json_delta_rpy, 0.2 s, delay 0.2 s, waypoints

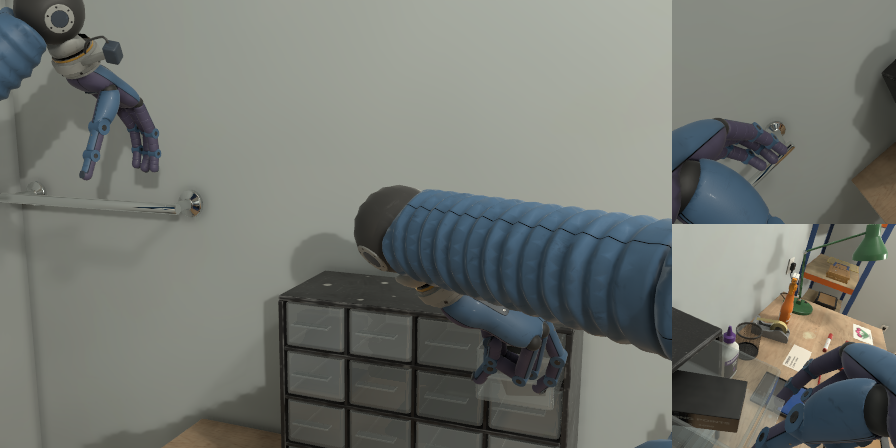R 788 -343 265, 46 2 -89, 0 -100 -2, 33, tips 16 8 144, 15 74 142, 7 37 66, -9 35 58. L 844 234 476, 0 0 -100, -100 0 0, 116, tips 15 27 139, 23 -111 142, 6 -111 142, -11 -111 137. Camera -6 -479 582, 90 39 -18, 40 -92 -1

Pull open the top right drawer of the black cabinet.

{"right": {"position": {"x": -38.6, "y": -0.9, "z": 0.0}, "rotation": {"roll": -1.4, "pitch": 0.3, "yaw": 0.5}, "grip": 0.15, "thumb": {"thumb_x": -1.3, "thumb_y": 37.9, "thumb_z": 0.0}, "index": {"index_x": 3.3, "index_y": -36.1, "index_z": -14.1}, "middle": {"middle_x": 0.0, "middle_y": 0.0, "middle_z": -0.2}, "ring": {"ring_x": 0.0, "ring_y": 0.1, "ring_z": 0.0}}, "left": {"position": {"x": 0.3, "y": -0.3, "z": -0.2}, "rotation": {"roll": 0.0, "pitch": -0.1, "yaw": 0.0}}}
